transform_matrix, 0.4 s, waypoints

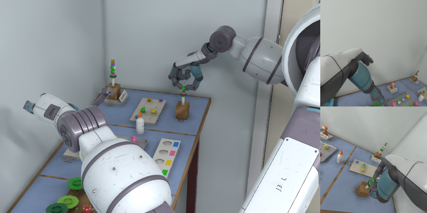R 604 -477 915, 7 5 -100, 100 -1 7, 4, tips 25 40 133, 27 73 135, 9 56 79. L 635 252 1129, 27 -72 -63, -95 -10 -29, 119, tips 21 13 152, 30 -130 154, 6 -130 154. Base. Camera -76 1231 1762, 37 -81 -45, -91 -42 2
right matrix: 0.011 0.998 0.069 0.604 0.999 -0.015 0.050 -0.477 0.051 0.068 -0.996 0.915; gripper: 0.004; thumb: 0.025 0.040 0.133; index: 0.027 0.073 0.135; middle: 0.009 0.056 0.079
left matrix: -0.150 -0.951 0.271 0.635 -0.683 -0.099 -0.723 0.252 0.715 -0.294 -0.635 1.129; gripper: 0.119; thumb: 0.021 0.013 0.152; index: 0.030 -0.130 0.154; middle: 0.006 -0.130 0.154
base: 0.000 0.000 0.000

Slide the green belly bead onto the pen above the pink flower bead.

right matrix: 0.011 0.998 0.070 0.604 0.999 -0.015 0.049 -0.477 0.050 0.069 -0.996 0.907; gripper: 0.000; thumb: 0.025 0.049 0.129; index: 0.029 0.065 0.132; middle: 0.009 0.055 0.079
left matrix: -0.150 -0.951 0.272 0.634 -0.684 -0.099 -0.723 0.252 0.714 -0.294 -0.635 1.128
base: 0.000 0.001 0.000
